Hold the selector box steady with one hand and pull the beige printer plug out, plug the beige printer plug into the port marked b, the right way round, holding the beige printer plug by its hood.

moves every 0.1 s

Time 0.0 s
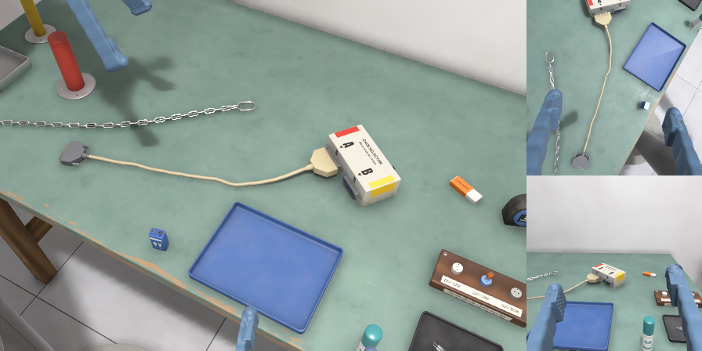C552 R513633299539507592592485463124e421648194 L453609397543590491492494400124e382593460

hold
R502501505499499500500 L500502501499502497500
R505502513498497501500 L500506504497504493500
R509503524496495501500 L500512507494507489500
R512505532495494501500 L499517509492510485500
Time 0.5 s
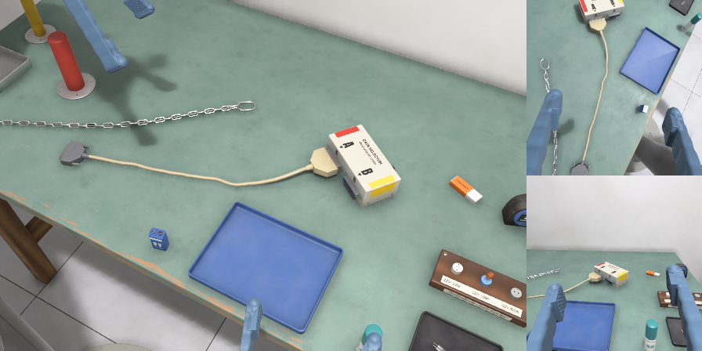C552 R515634303535510593593485466124e426647193 L453612398549586485487491401124e376597461

R513505537494493501500 L499519510491512482500e414526493
R514506538493493501500 L499520510492513480500e401503487
R514507539493493501500 L499520510492513480500e397475481
R515508539493493502500 L500520509492513479500
R515508539493492502500 L501521509491513479500
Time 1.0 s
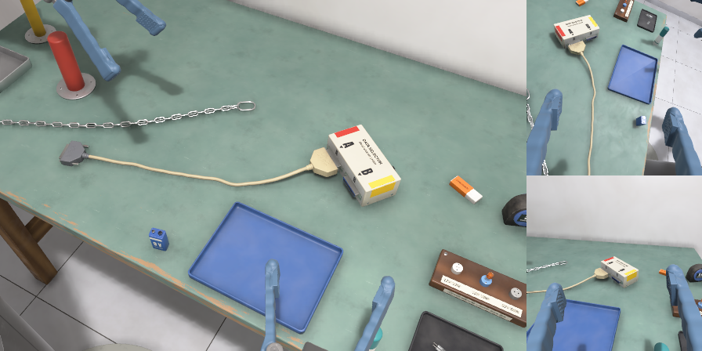C552 R521636319525518595596485478124e452641192 L453620402564568465465486407124e339598456

R515508539493492501500 L503521510492513478500
R515509539493492501500 L505523513492511478500
R514509538493493501500 L507525516493510477500
R514509538493493502500 L510530517494509477500
R514510539493493501500 L515535516496508477500
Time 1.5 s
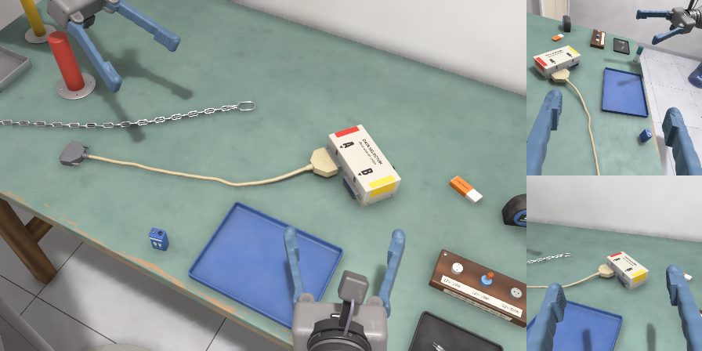C552 R527640335514528595598485490124e473639202 L455631406573542447446490417124e326584451

R514510539493492501500 L523541512498506477500
R514511540493492501500 L533547508500501480500
R515511539493492502500 L543549504502494485500
R514512539493492502500 L551547499504486493500e537553507
R513511537494493501500 L551540495504482499500e541536508
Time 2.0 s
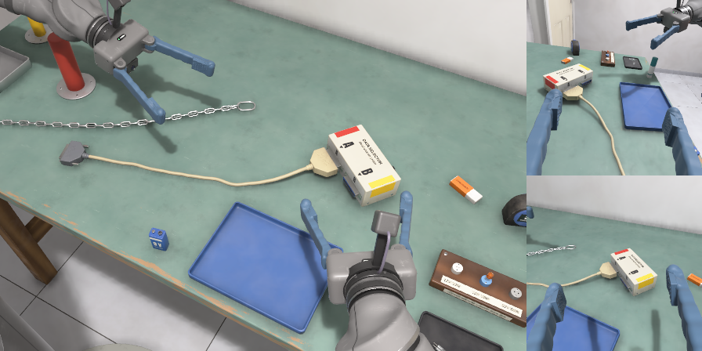C552 R533645351502537593599487503124e489641219 L470649409583526451448502414124e336605454

R511510532494494501500 L545527492503482502500
R510509527495495501500 L536519492502483504500
R509509526495495501500 L531514493502483505500
R511511529495494501500 L532515493502481507500
R513513533494493501500 L535517493502479510500
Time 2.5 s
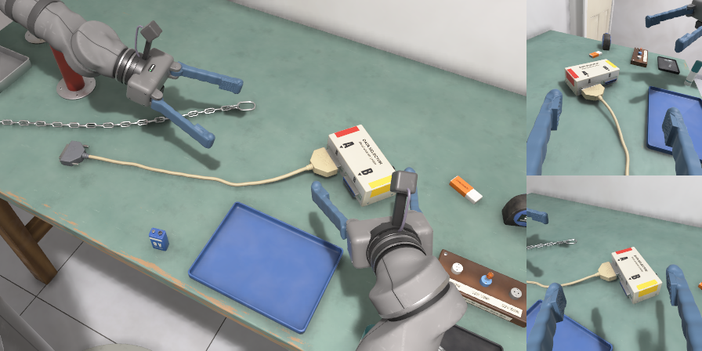C552 R538649363494543590599490512124e497641234 L486657405591532473471501404124e354608458

R514514536493492501500 L536519492501478512500
R514515537493492501500 L536519491501477513500
R513516537493492501500 L535519490501477513500
R513517537493492501500 L534517489500476512500
R513518536492492502500 L533516489499476512500
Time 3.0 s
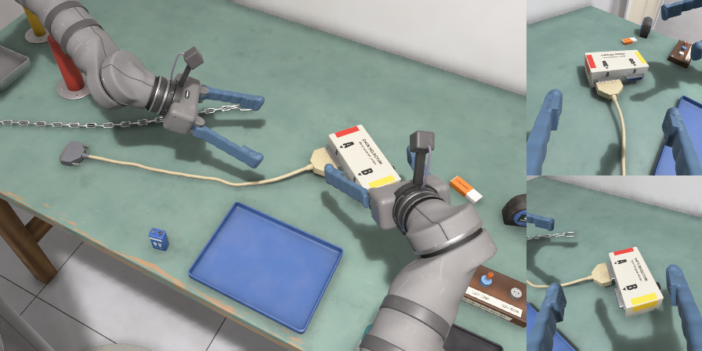C552 R544655378482551584597494525124e506636254 L500665401588547502502499400124e382612457

R513519536492492501500 L533515489499476512500
R514520536492492501500 L532515488498477512500
R513520534492492501500 L531514488498477511500
R511517529493493501500 L526512490498480510500
R508514522494495501500 L519509491498485508500
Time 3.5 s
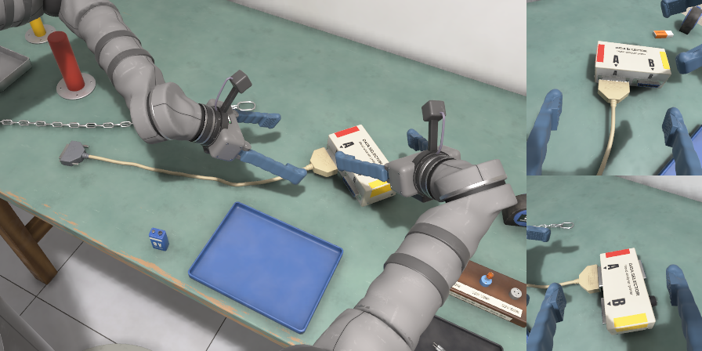C552 R549663391471558576593499537124e510626279 L513671397575560526533500405124e409619446

R505509513496497500500 L511506495499491505500
hold
L502501499
hold
hold
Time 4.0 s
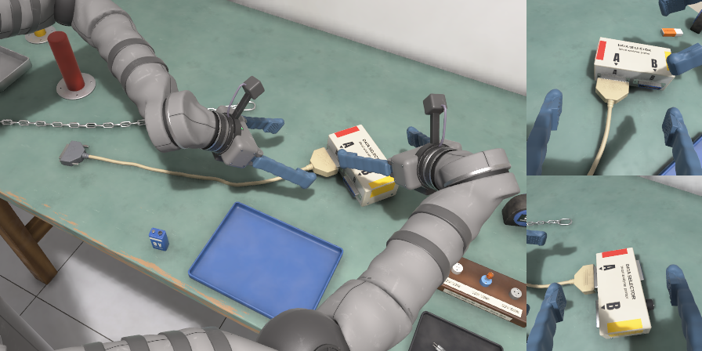C552 R550665394469560574592500538124e510623287 L515672396572563529538500407124e416621441

R500501501500500500474 L501500500500500500460
R498506507 L504504502500500500460
R495514514 L508508504500500500460
R492525521 L511513506500499500463
R492533523 L514516507
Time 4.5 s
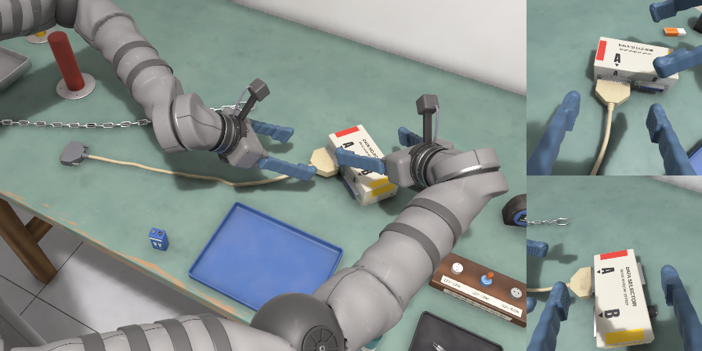C552 R548670398469560574592500539101e508623292 L517675397572563530538500408084e416622441

R493535519 L516518508
R496532513500500499500 L517519508
R498524506 L517519508
R499515503500500499494 L517519508
R500508501 L517519508
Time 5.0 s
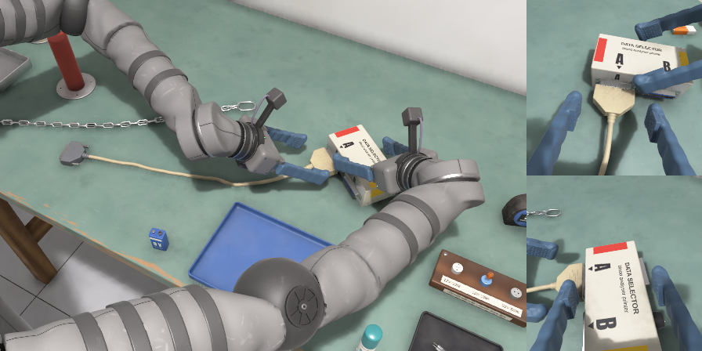C552 R547680402469560574592500539092e504623302 L524682400572563530539500408080e419624438

R500503501500500500463 L517518508
L515516507
L513513506
R500500500 L509509504
L506506503
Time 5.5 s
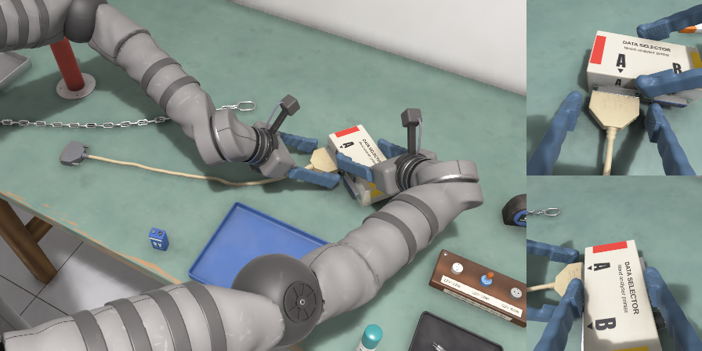C552 R547681402469560574592500539074e503623303 L530688403572563530539500408080e421625435

R500501500
R500503500
hold
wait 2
L501500500500499500460
hold
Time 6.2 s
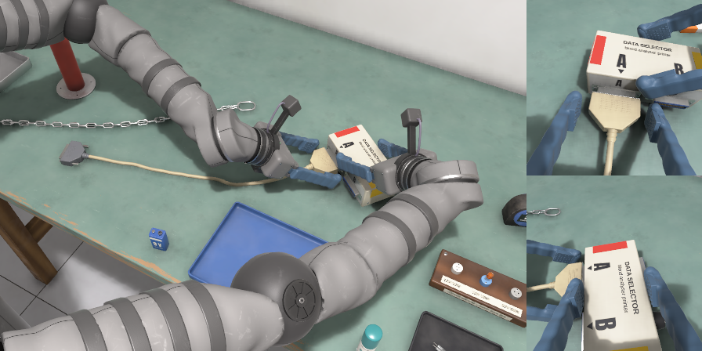C552 R547681402469560574592500539074e503623304 L530688403572563530539500408080e421626435

hold
L500500500500500500500
hold
hold
L500500500
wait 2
R501503500 L498500499
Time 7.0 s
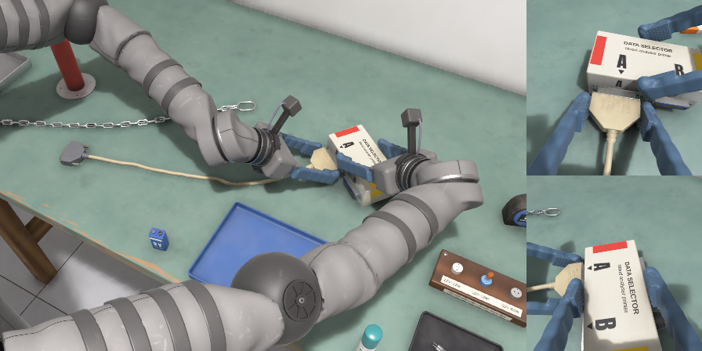C552 R547681402469560574592500539074e503623304 L530688403572563531539500408058e422626434

R503503501500501499500 L496500498
R504503502 L495500497500499500500
R505503502500502498500 L493501497
L491501496500501500500
L489501495500503500500
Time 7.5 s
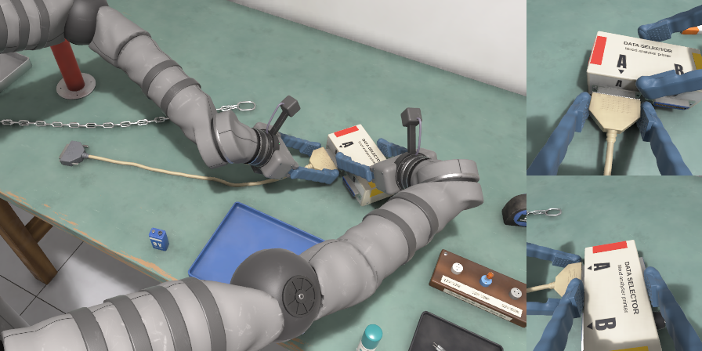C552 R546681403469560574592500539074e503622305 L530688403572562531540500408058e421626435

L488501494500501501500
R506503501500502498500 L487501492499498501500
R506503500 L486501491499498501500
R506503500500502498500 L485501491499500501500
R505503500500502499500 L485501492
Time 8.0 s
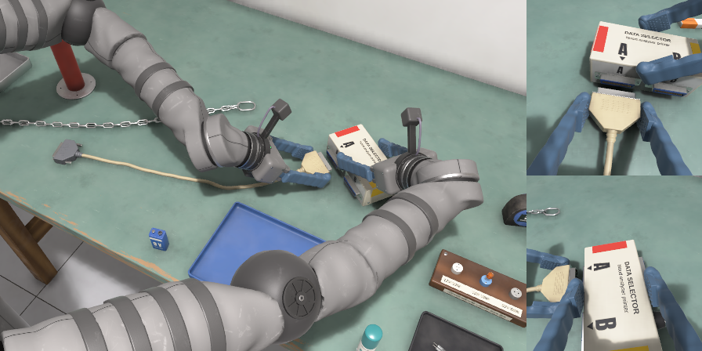C552 R547681403470560574592499538074e503622304 L525688401571563531540500408058e420627435

R499503499 L491499497500501500500
L495500498
hold
hold
hold
L505500491
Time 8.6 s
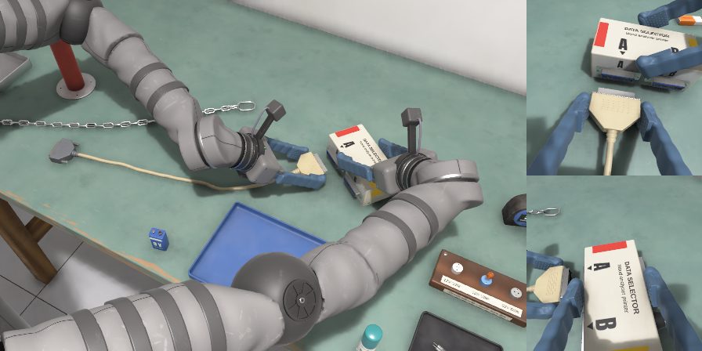C552 R547681403470560574592499539074e503623304 L524688400572563531539500408058e418627436

L511500480
L520500469
L525500464
L527500468
L524499475
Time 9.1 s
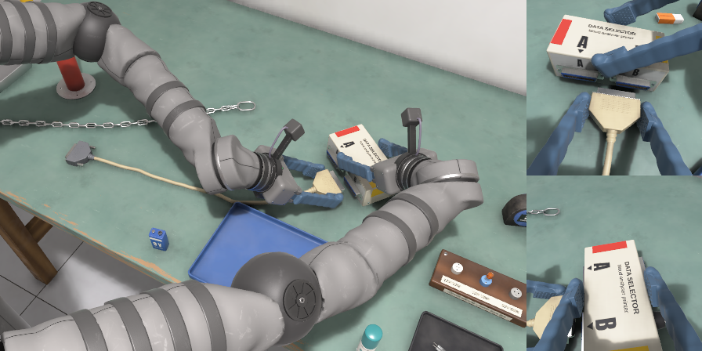C552 R547681403470560574592499539074e503623304 L532689388571563531539500408058e427630427

L516499485
hold
hold
hold
hold
L502500501500499500500
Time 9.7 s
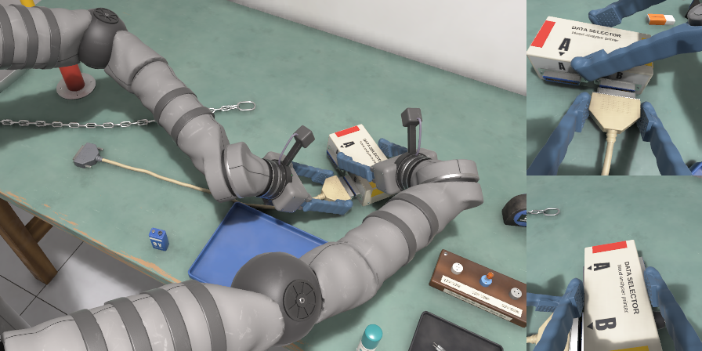C552 R547681403470560574592499539074e503623304 L535688386572563530539500408058e430630423

L505500501
R498503498 L506500501
R497503498499500501500 L505500501
L505500502
R496503498499500502500 L506500503
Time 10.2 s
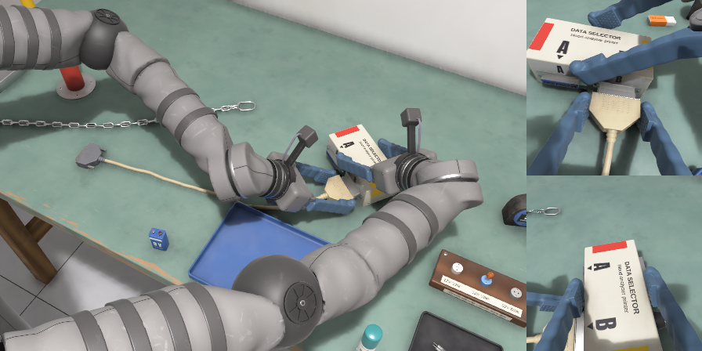C552 R547681403470560574592499539074e504623303 L536688386571563531540500408058e431630423

R495503498 L507500504
R494503497499500503500 L509500504500499500500
R493503497498501504500 L511500505500498501500
R493503497 L512500506500497501500
R492504498 L513499508500499501500
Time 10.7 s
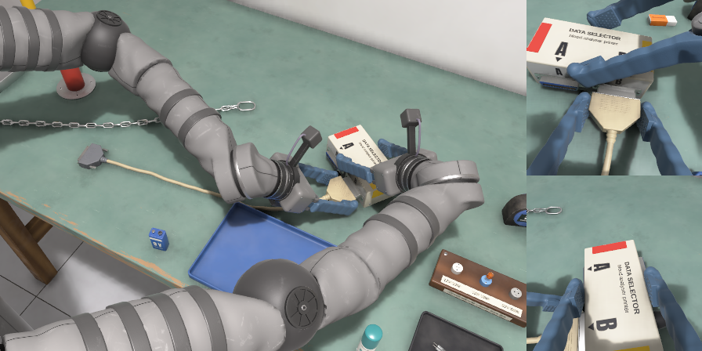C552 R547680402469560574592498540075e504623302 L537689385570564532541500409058e432630421

R492504498 L513499510500501500500
L511499509500501500500
R492505498 L511499509
R492505498 L511498509501499499500
L510498509501499499500
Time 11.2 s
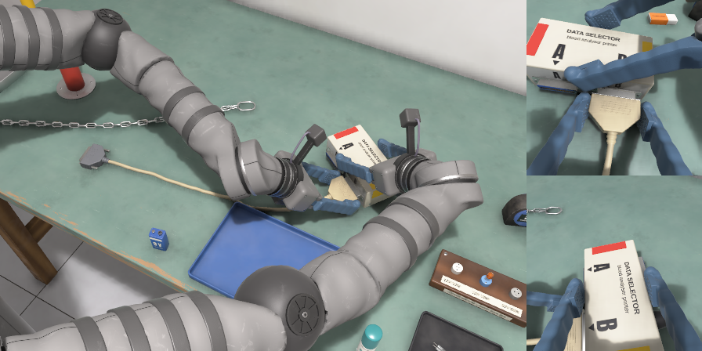C552 R547680402470560574592498539075e504624301 L538689386569566531541500409058e433629421

hold
hold
L510497509500499501500
L509497509499500503500
R495505499 L506497507499500503500
R497505500498501503500 L503497506
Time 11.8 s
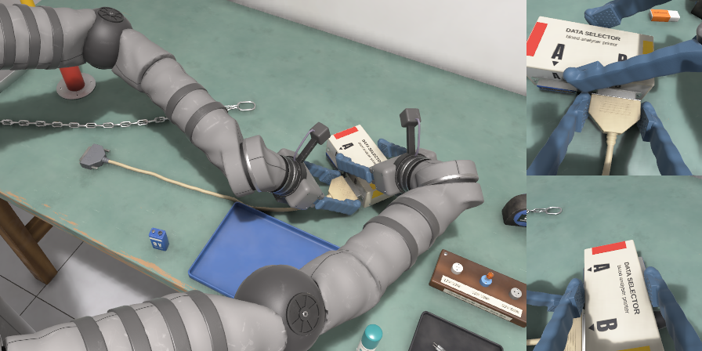C552 R547680402469560574592499539074e504624301 L538689386566569530541500409058e434628421

R499505501499501502500 L500497504
R501505502 L498497503
R502505502500500500500 L498497503
hold
hold
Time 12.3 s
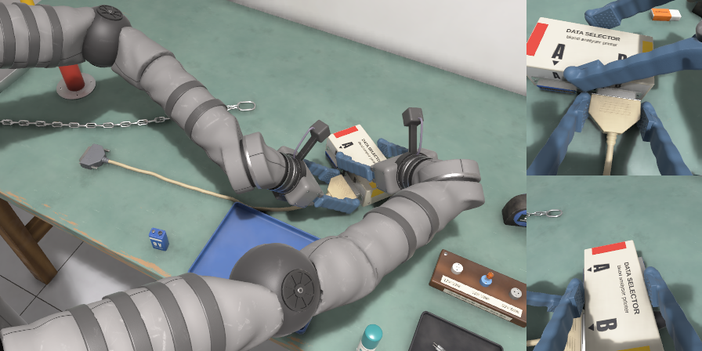C552 R547681403468560573592502539074e503621306 L538689386566569529541500409058e433628422

hold
hold
hold
R502503499 L499498501501500499517
R501501499 L500499501
hold
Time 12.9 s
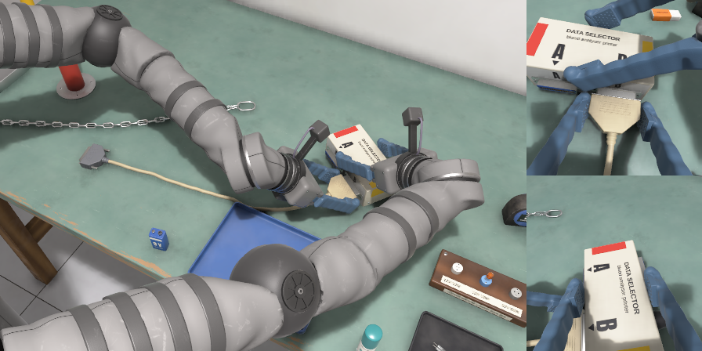C552 R547681403468560574592501539074e503621306 L538689386567569529540500409058e433628422

R501501499500500498526 L499498500500499500500
L493490497
L486482493500500500530
L478471490e496490512
R501500499 L474462488
